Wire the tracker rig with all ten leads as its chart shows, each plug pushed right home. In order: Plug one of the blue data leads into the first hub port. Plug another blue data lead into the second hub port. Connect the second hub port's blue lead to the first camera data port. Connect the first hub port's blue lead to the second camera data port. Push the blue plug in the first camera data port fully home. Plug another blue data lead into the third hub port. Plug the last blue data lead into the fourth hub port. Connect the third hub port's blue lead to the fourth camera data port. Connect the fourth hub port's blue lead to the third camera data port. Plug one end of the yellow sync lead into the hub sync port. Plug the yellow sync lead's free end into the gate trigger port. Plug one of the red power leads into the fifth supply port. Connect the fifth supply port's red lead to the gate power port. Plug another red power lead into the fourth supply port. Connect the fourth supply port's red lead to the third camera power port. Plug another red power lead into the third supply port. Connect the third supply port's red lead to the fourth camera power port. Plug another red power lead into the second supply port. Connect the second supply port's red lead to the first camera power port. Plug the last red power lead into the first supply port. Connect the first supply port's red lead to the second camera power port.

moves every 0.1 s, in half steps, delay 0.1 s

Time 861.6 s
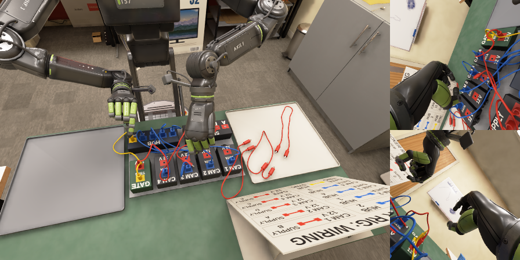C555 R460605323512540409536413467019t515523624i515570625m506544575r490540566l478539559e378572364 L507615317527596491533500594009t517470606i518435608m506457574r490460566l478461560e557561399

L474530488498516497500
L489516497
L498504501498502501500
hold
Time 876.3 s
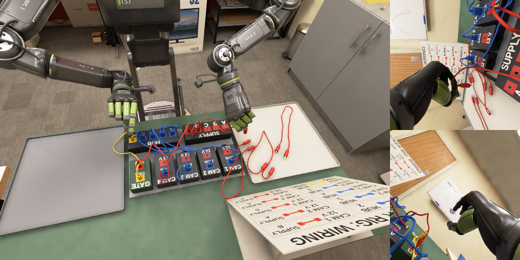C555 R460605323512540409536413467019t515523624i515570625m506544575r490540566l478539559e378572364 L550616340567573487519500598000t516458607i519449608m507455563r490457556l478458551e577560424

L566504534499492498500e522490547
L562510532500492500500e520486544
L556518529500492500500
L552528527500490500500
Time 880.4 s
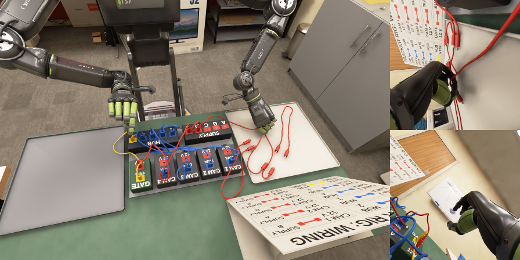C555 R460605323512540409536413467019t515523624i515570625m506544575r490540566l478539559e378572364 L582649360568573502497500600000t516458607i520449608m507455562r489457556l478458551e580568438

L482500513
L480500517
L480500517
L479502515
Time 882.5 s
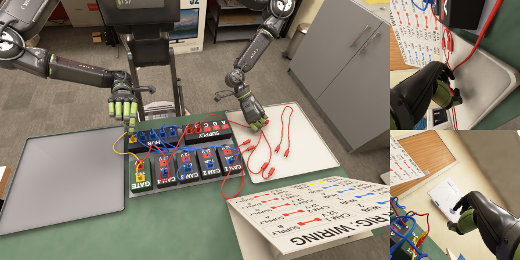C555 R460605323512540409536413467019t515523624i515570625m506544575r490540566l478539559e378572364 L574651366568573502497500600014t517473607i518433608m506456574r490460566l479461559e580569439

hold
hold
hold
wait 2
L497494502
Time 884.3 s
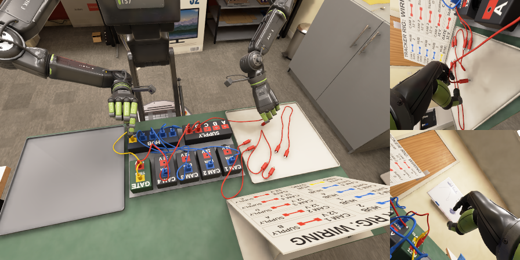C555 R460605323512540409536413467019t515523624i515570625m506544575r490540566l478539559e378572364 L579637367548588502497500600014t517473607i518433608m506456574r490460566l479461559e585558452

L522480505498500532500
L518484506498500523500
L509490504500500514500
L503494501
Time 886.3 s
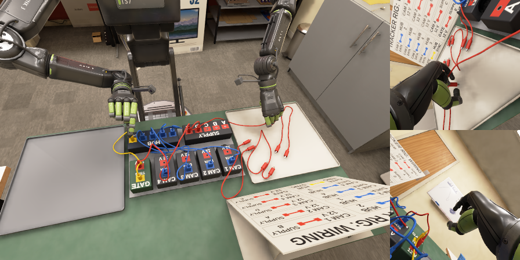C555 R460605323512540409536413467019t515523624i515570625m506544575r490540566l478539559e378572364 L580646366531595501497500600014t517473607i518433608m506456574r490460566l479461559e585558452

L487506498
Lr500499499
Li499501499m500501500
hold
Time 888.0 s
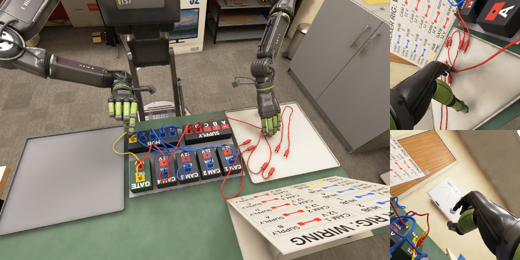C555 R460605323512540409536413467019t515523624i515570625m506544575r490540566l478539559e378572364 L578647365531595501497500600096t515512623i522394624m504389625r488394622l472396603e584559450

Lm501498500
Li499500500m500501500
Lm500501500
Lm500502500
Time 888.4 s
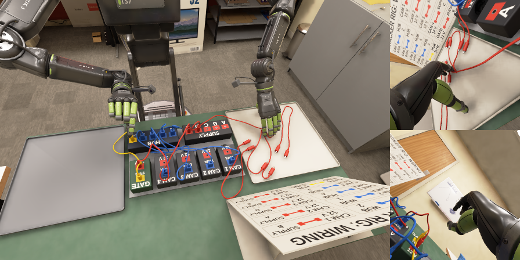C555 R460605323512540409536413467019t515523624i515570625m506544575r490540566l478539559e377572364 L578647365531595501497500600096t515512623i522394624m504388625r487393621l472396603e584559450

Lm500503500
Li499500500m500504501
L498492501m500504501
L496482500m500504501
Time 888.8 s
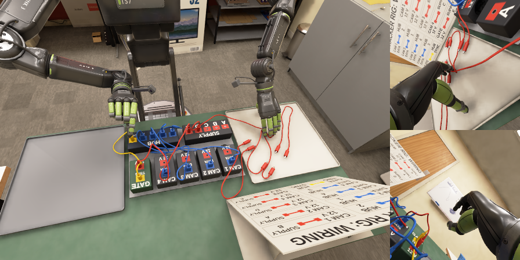C555 R460605323512540409536413467019t515523624i515570625m506544575r490540566l478539559e377572364 L578647365531595501497500600096t515512623i522393624m504390624r487393621l472396603e584559450

L493468500i499500500m500504500
L491456501
L490450499i499500500
L490450499
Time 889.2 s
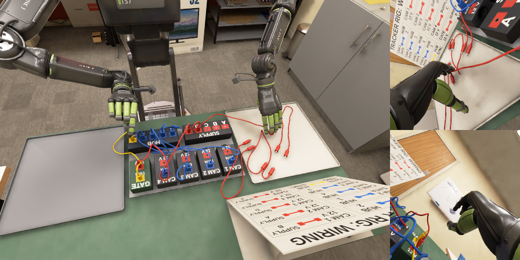C555 R460605323512540409536413467019t515523624i515570625m506544575r490540566l478539559e378572364 L577641365531595501497500600096t515512623i521394624m504394625r487393621l472396603e585557452

L491458501
L494470501m501500501
L496482500
hold
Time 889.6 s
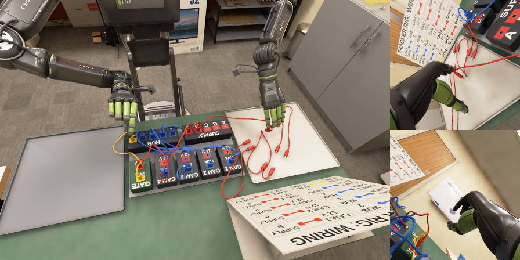C555 R460605323512540409536413467019t515523624i515570625m506544575r490540566l478539559e378572364 L576632365531595501497500600096t515512623i521394624m504394625r487393621l472396603e585554455

Lm501500500
hold
hold
hold
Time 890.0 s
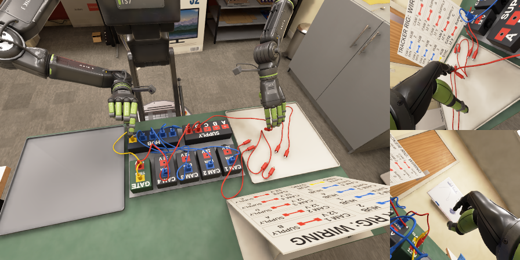C555 R460605323512540409536413467019t515523624i515570625m506544575r490540566l478539559e378572364 L576632365531595501497500600096t515512623i521394624m504394626r487393621l472396603e585554455

L505500509
L515506517
L527512528i500501500m501499500
L535518537
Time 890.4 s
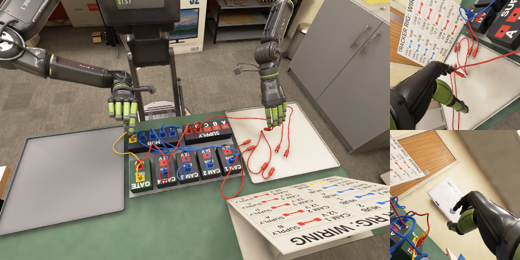C555 R460605323512540409536413467019t515523624i515570625m506544575r490540566l478539559e378572364 L577633366531595501497500600096t515512623i521394624m504394625r487393621l472396603e585554456

L532520537
L524522532
L509524523
L493524511
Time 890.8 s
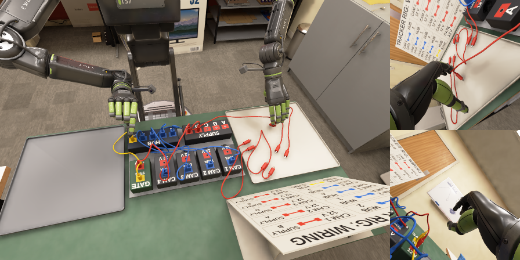C555 R460605323512540409536413467019t515523624i515570625m506544575r490540566l478539559e377572364 L585638374531595501497500600096t515512623i521394624m505394626r487393621l472396603e585553462

L477520505i499500500m500499499
L469516503
L462512503
L458508500m500499500
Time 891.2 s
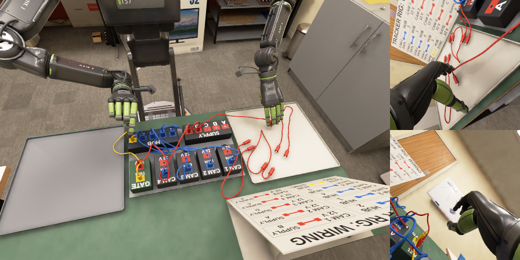C555 R460606323512540409536413467019t515523624i515570625m506544575r490540566l478539559e377572364 L581643375531595501497500600096t515512623i521394624m504394625r487393621l472396603e585555460

L455508500
L460508499i499501500
L468506501i499502500
L477502500i499503501
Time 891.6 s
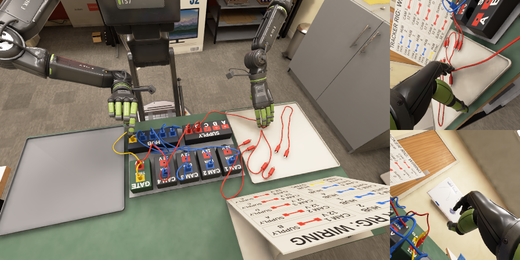C555 R460605323512540409536413467019t515523624i515570625m506544575r490540566l478539559e377572364 L572645375531595501497500600096t515512623i521394624m504394625r487393621l472396603e585557457

Li500505501
Li500506502
Li500507502
Li499506502
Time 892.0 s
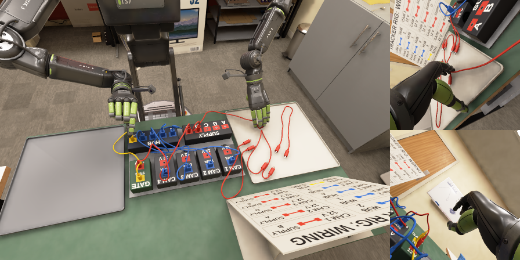C555 R460605323512540409536413467019t515523624i515570625m506544575r490540566l478539559e378572364 L569646375531595501497500600096t515512623i521397624m504394625r487393621l472396603e585558456

Lm500501500r500497499l499498499
Li501488496m500511501r499488496l497497498
Li502489497r498488496
Li502489496m500509500r498488495l497497498
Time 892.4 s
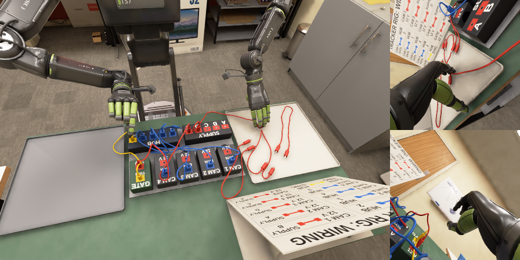C555 R460605323512540409536413467019t515523624i515570625m506544575r490540566l478539559e378572364 L569646375531595501497500600096t516512623i521400626m504397625r487389620l471395602e585558456

Li501493497m500504500r498489494
Lm500502499r499489493
Li500495498r499491494l499496498
Li500495498
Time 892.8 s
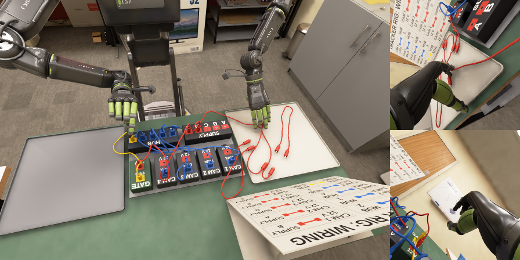C555 R460605323512540409536413467019t515523624i515570625m506544575r490540566l478539559e378572364 L569646375531595501497500600096t515512623i523386621m504406625r485372612l469395602e585558456

Li500495497r500498499l499496498
Ll499496497
Li501495497l499496497
hold
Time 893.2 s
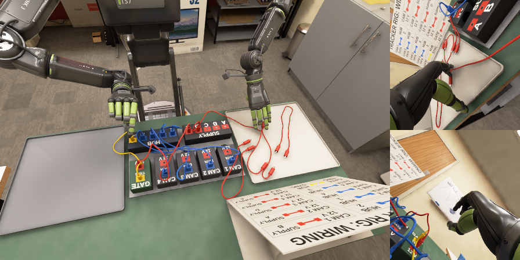C555 R460605323512540409536413467019t515523624i515570625m506544575r490540566l478539559e378572364 L569646375531595501497500600096t515512623i523385620m504407625r484368610l468391599e585558456

Ll499497497
Li500495497l499497497
L497492502l499497497
L497484502i500495497l499497497
L498470501
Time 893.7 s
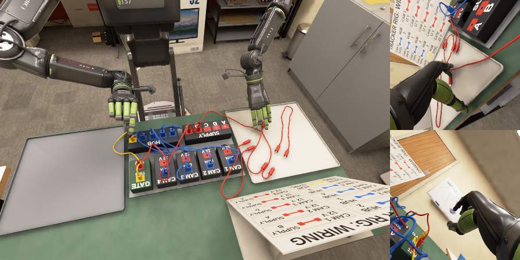C555 R460605323512540409536413467019t515523624i515570625m506544575r490540566l478539559e378572364 L569646375531595501497500600096t515512623i523382619m504407625r484369610l467388597e585558456

L498458501i501495497l499497497
L498450501
L498448501i501495497
L499458503i500495497
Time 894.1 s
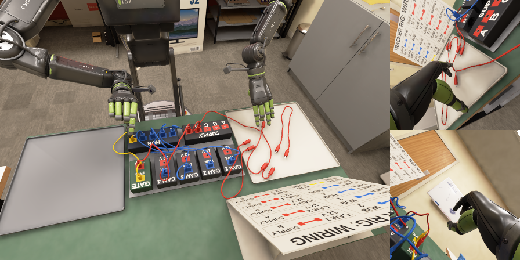C555 R460605323512540409536413467019t515523624i515570625m506544575r490540566l478539559e378572364 L569638375531595501497500600096t515512623i524379617m504407625r484369610l467388597e585555459

L498470501
L498482501i500496497
Li500496497
L497496502i500496497
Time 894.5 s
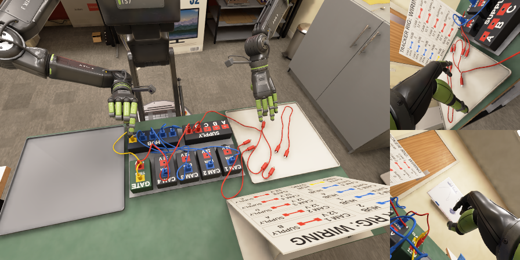C555 R460605323512540409536413467019t515523624i515570625m506544575r490540566l478539559e378572364 L569631375531595501497500600096t515512623i524374614m504407625r484369610l467388597e585553462

Li500496497
Rt500501500 Li501496497l499497497
R502498492502502499500t500505500i500496500
R510500475507504496500
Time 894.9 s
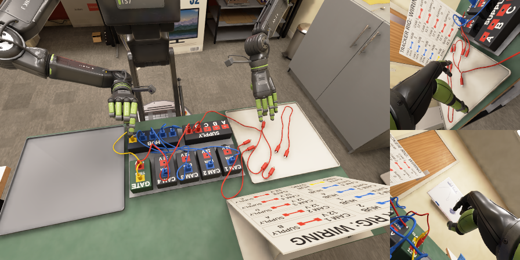C555 R460605323512540409536413467019t515523624i515570625m506544575r490540566l478539559e378572364 L569631375531595501497500600096t515512623i524371611m504407625r484369610l467388597e585553462

R522502456512508493500t500505500
R531502441518512491500t500505500i500496500e540498489
R536502445523516488500t500504500i500496500e548498489
R537502461527516486500t500504500i500496500e550504493
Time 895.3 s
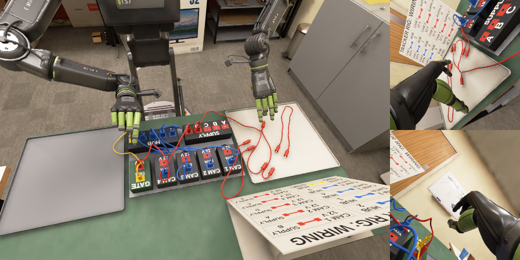C555 R465607314509547412530415457011t515529624i516566625m506544574r490540566l478539559e383572362 L569631375531595501497500600096t515512623i525369610m504407625r484369610l467388597e585553462

R534504479528516485500t500504500i500496500
R533504489529516482500t500504500i500496500 Ll499497497
R530504495529516482500t500504500i500496500
R526504500526518481500t499504500i500495500
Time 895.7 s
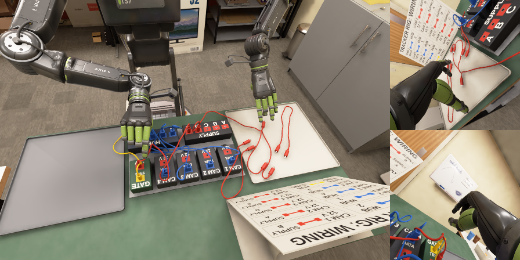C555 R474609308505566425512425435003t515534624i516560625m506544574r490540566l478539559e395574362 L569631375531595501497500600096t515512623i525369610m504407625r484369610l467388597e585553462

R524502504524518483500t499505500i500495500
R521504508524518483500t500505500i501495500
R520502509523518481500t500505500i500495500e537506503
R520502509522518479500t500502500i500496500e535506504
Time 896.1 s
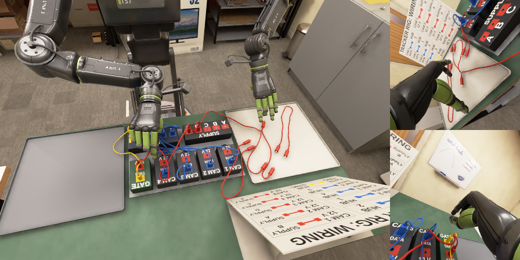C555 R479610309505577437495437422000t515539625i516555626m506544574r490540566l478539559e401577362 L569631375531595501497500600096t515512623i525369610m504407625r484369610l467387596e585553462

R520502509521518477500t501509497i502491497m500500499l501500499e532510506
R518506510521516477500t502519493i504481492m500500497r500500497l501500497e529512508 Ll499497497
R518504510519516477500t502520492i503481492e526512508
R518502510519514477500t501510497i502491497m500500497e523510507
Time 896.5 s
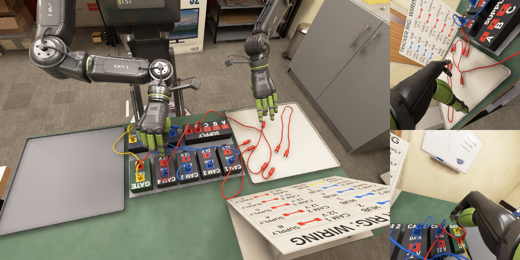C555 R484612311511586450476454415000t515542624i517552625m506544573r491540565l479539558e407579364 L569631375531595501497500600096t515512623i525369610m504407625r484369610l467387596e585553462

R516506511517514475500t501503499i501496499m500500497r500500497l501500498
R518504510515514474500i500497499m500500497l500500498
R518506510515512474500m500500497r499500497l500500498
R518506514515512472500r499501499l500501499
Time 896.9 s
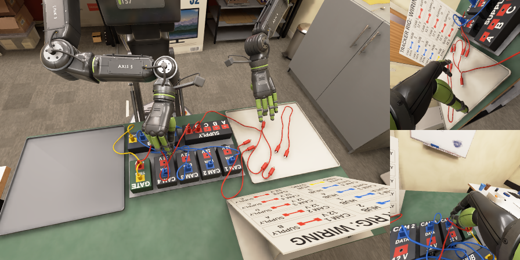C555 R489614313522589460459471413000t515542624i517553626m506544569r491540561l479539555e411582366 L569631375531595501497500600096t515512623i525369610m504407625r484369610l467387596e585553462

R518506514512512469500 Ll499497497
R518508514512510469500t500503498
R516506514509508473500e503514508
R510504513505506481500
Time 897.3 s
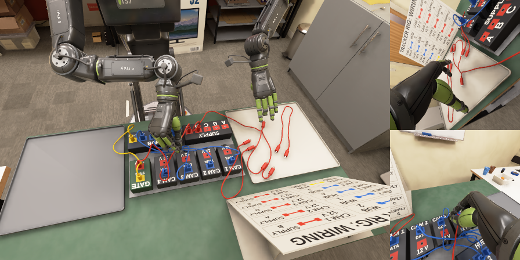C555 R494616316539586467448491415000t515541624i518553626m506544568r490541560l479540554e413586369 L569631375531595501497500600096t515512623i525369610m504407625r484369610l467387596e585553462

R504500507501502490500
hold
hold
Ll499497497
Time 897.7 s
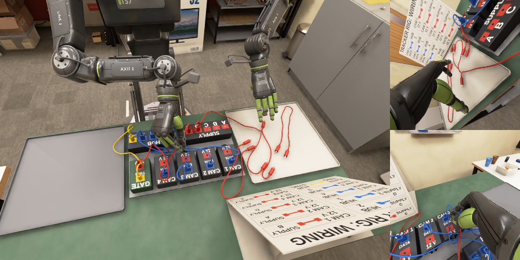C555 R496616318546583468445498416000t515541624i518552626m506544568r490541560l479540554e413588369 L569631375531595501497500600096t515512623i525369610m504407625r484369610l467387596e585553462

hold
hold
R497498502
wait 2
R497508502 Ll499497497
R498520501
R498536501
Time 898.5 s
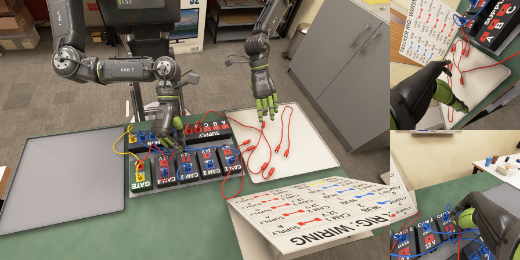C555 R496619318546583468445498416000t515541624i518552626m506544568r490541560l479540554e412589370 L569631375531595501497500600096t515512623i525369610m504407625r484369610l467387596e585553462

R501548502
R501554502
R501552502e507514512
R498546501e506510510 Ll499497497
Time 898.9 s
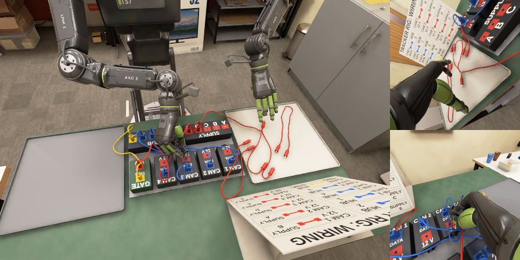C555 R496629318546583468445498416000t515541624i518552626m506544568r490541560l479540554e413592372 L569631375531595501497500600096t515512623i525369610m504407625r484369610l467387596e585553462

R498536501e505508509
R504524502t502514495i502487494m500500501l500500501
R510514505t503524490i504477488m500500499r500501499l500500499 L498498501
R520504506t504528487i504473485m500500498r500501498l500500498
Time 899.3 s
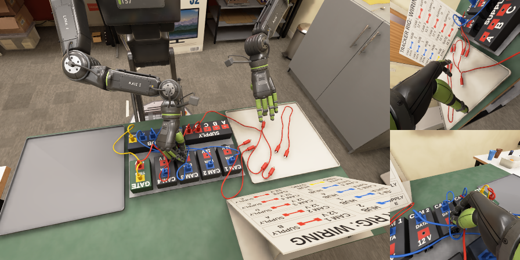C555 R497636318546583468445498416000t515542623i519551625m506544568r490541560l479541555e414594374 L569631375531595501497500600096t515512623i525369610m504407625r484369610l467386596e585553462

R524502509502500499500t504523490i503476488m500500497l500501498 Ll499497497
R527498509t505523489i505475487m500500497r500501498l500501498
R528496511t507523490i505473486m500501498r500501498e529486498
R522488510t508522490i506471485m500501498r500501498e521480492
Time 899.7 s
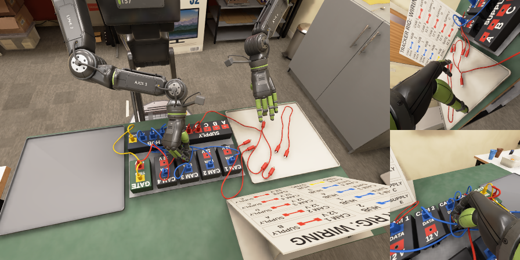C555 R503636319546583468445498416000t511547622i517552626m506544564r490542558l478542552e420593375 L569631375531595501497500600096t515512623i525369610m504407625r484369610l467386595e585553461

R509476504t507523489l500500499e509478488
R501456502e499466475 Ll499497497
R494442501e493454466
R494432501e494454471
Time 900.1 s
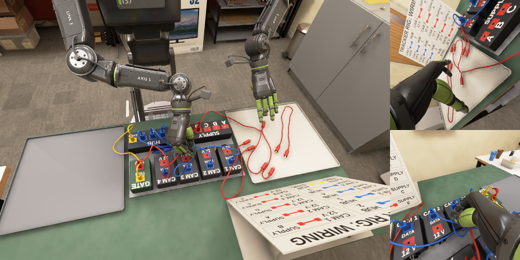C555 R504628320546583468445498416000t509546623i517550625m506545563r490543556l478542551e420586370 L569631375531595501497500600096t515512623i525369610m504407625r484369610l467386595e585553462

R497428502i505474486 Ll499497497
R498442501
R497462499
R497480499 Ll499497497
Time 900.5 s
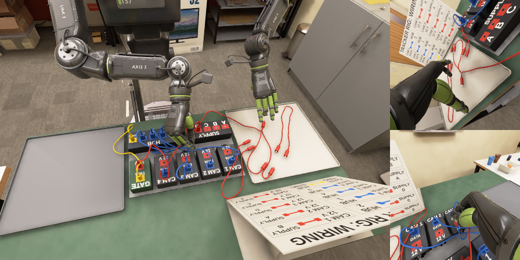C555 R504617320546583468445499416000t509546623i517550625m506545563r490543556l478542551e420581367 L569631375531595501497500600096t515512623i525369610m504407625r484369610l467386595e585553462

hold
Rt508521490i504478488m500501498r500501498l500501499 Ll499497497
Rt508508497i502493497m500501497l500501498 Ll499497497
Rt506497502i500506503r500501498
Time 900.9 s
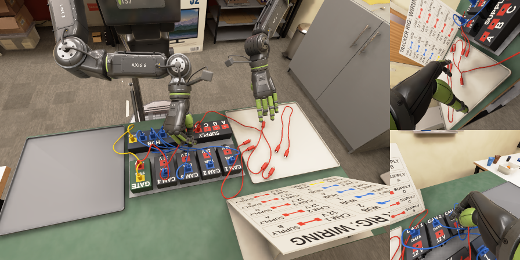C555 R504616320546583468445498416000t509552620i519539620m506546562r490543555l478542551e419580367 L569631375531595501497500600096t515512623i525369610m504407625r484369610l466385594e585553462

Rt505493504i499509504m500499500r499500500l501500500 Li498503503m500506499r500502501
Ri496508502m500498503r500499502l501499502 Li495511508m500526491r501524510l501505504
Rt503495502i498505501m500498505r500498504l501498504 Li492519511m501541474r503567504l505536513
Ri500504501m500499505r500499504 Li493521511m502540460r505586469l511568496
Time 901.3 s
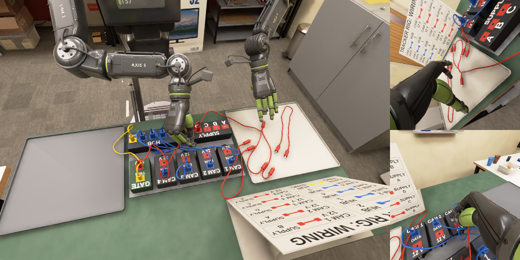C555 R504616320546583468445498416000t509549622i519544622m506544563r490542557l478541551e419580367 L569631375531595501497500600091t515512623i520379617m504433615r486397620l468395602e585553462

Rm500499504r500499503l501499503 Lm502524460r504563448l511568464
Rt504496501i501504502m500500503 Lr503525454l507538454
Ll502510472
Ri501505502r500500501 Lm500500497r500500495
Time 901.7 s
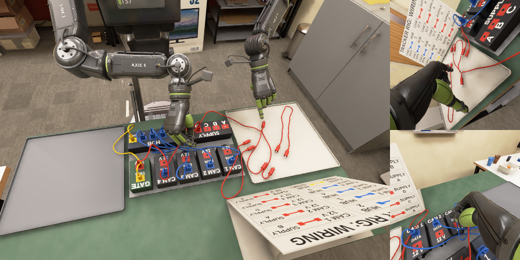C555 R504616320546583468445498416000t509549621i520545623m506544567r490542560l479540554e419580367 L569631375531595501497500600071t515512623i516394624m506456576r490460569l478461566e585553462

Rt503495502 L499496498498498501500t499490501i499506502r500499498l500500496
Rm500500501 L504498483499494503500t500484501i500512502l500499496
L508500464499490503500t500485498i500511501e500508465
L517500440499482506500t500489492i500511497e496510441
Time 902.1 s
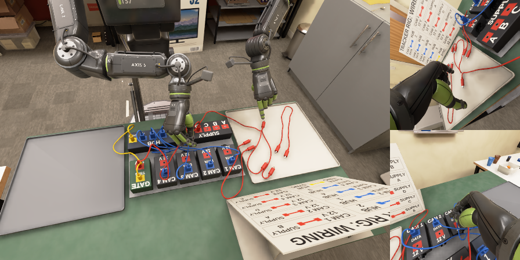C555 R504616320546583468445498416000t509549621i520545623m506544568r490542560l479540554e419580367 L570631372530595502494500600055t515500624i515403626m506456575r490459566l478461560e585553460

Ri501505502 L523500427500474507500t501488485i500510491
Rt502495501 L522500437498468508500t501490485i501514482
L521502454496466509500t501488489i501511485
Ri501504502 L520502469496466509500t501489495i501510491
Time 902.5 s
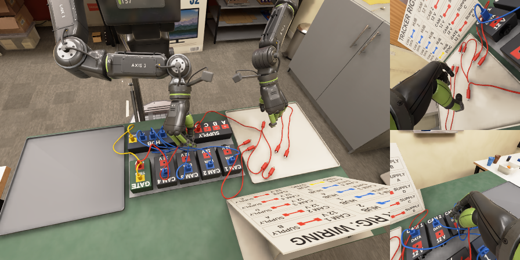C555 R504616320546583468445499416000t509548621i521546623m506544568r490542560l479540554e420580367 L576632357522597507471500596029t517484608i516422609m506456575r490459566l478461560e584557445

R498496504 L517502478496464509500t500493498i501510498
L517502485494464509500t500497500i500505500
L514502492493464507500i501505500
L511502503494464506500i500503500
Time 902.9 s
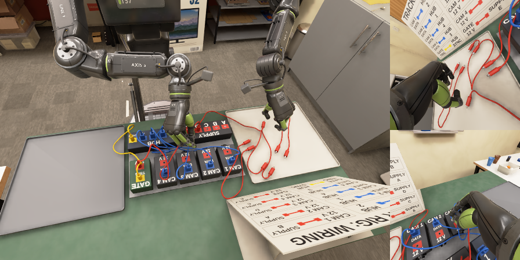C555 R504616320546583468445498416000t510545621i522549625m506544568r490542560l479540554e419580367 L580634353513599508446500584018t517477606i517430608m506456575r490459566l478461560e582559440

L506502510494464506500
Rt502499501 L508502516494464506500t501497500
L507502519493464507500t501497499i501504499m500500499r500500499
Rt502500501 L506502522491464505500t500497500i500501500m501500500r500501500e501498502
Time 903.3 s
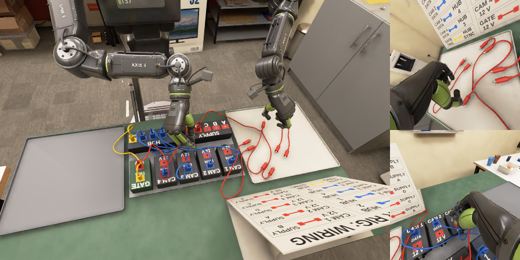C555 R504616320546583468445498416000t510545622i522549625m506544568r490542560l479540554e419580367 L581635356506600507427500569016t517475607i517432608m506456574r490459566l478461560e582561440

Ri499500500 L503502528493464504500t500495498i501506498m500500499r500500499l501500499
L500500542493466504500t500499500i500499500m500500501r500500501l501500500
L499502555493468504500
L497500549495474503500t500502501i499497501
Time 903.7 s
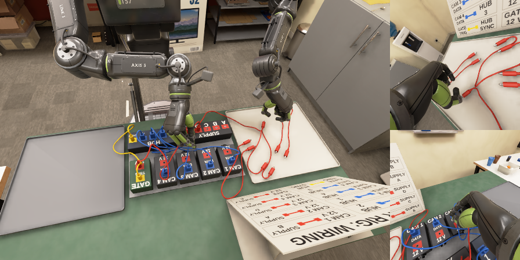C555 R504616320546583468445499416000t510545622i521550625m506544568r490542560l479540554e419580367 L582636363501600502412500547011t517471606i518435607m506456574r490460566l479461559e583560442

L495500534497482502500
L496498517
L499498506500498500500
L498498501
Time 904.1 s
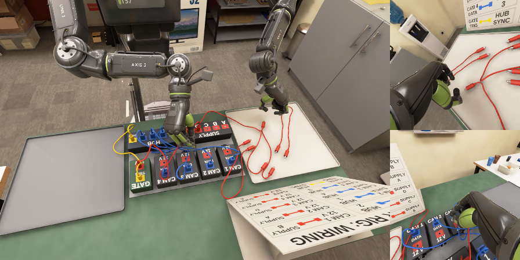C555 R504616320546583468445498416000t510545622i521550625m506544568r490542560l479540554e419580367 L582636369500600499407500536013t517473606i517433607m506456575r490460567l479461560e583560446

hold
hold
hold
L494510499
L491526494
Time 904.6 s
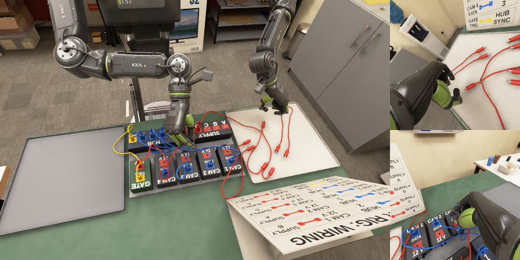C555 R504616320546583468445498416000t510545622i521550625m506544568r490542560l479540554e420580367 L581637369500600499407500536013t517473606i517433607m506456575r490460567l479461560e583561446

L487544487500502500500
L485554483
L487550487
L490538492499502498500
